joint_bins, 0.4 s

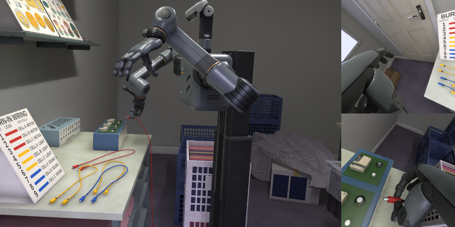R joints 85 118 -114 137 -126 77 -20, 326 -424 951, 33 3 -94, -32 -94 -14, 1, tips 16 30 108, 24 50 110, 6 45 63, -14 43 56. L joints -5 76 40 139 67 -114 65, 400 422 1235, 2 0 -100, -79 -62 -1, 96, tips 17 37 106, 32 -130 106, 6 -131 107, -21 -131 103. Torso joints 707. Base. Camera 544 1574 1307, -22 -96 -16, -98 21 4

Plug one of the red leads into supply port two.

143 65 155 115 151 151 120 0 128 131 126 128 125 125 128 128 128 128 128 128 128 127 129 129 128 127 127 255 128 128 128 128 128 128 128 128 128 128 128 128 128 128 128 128
